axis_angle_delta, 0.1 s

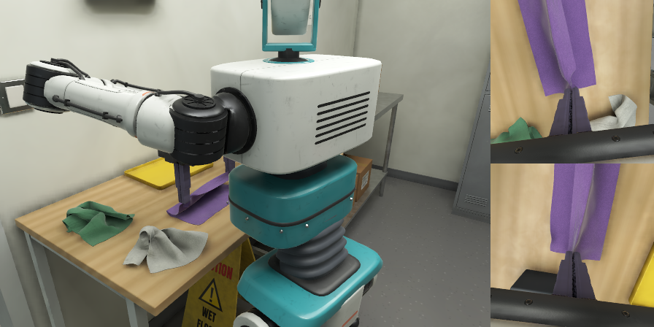R 420 -137 69, 0 0 -100, 97 24 0, 2. L 362 84 70, 0 0 -100, -98 -21 0, 2. Base. Camera -396 549 536, 68 -63 -38, -68 -73 -1

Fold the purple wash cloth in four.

right position: -0.9 -0.3 -2.0; rotation: -0.56 0.09 0.83 0.2; gripper: 0.0
left position: -1.0 -0.2 -2.0; rotation: -0.09 0.82 0.56 0.1; gripper: 0.1
base: 0.0 0.0 0.0
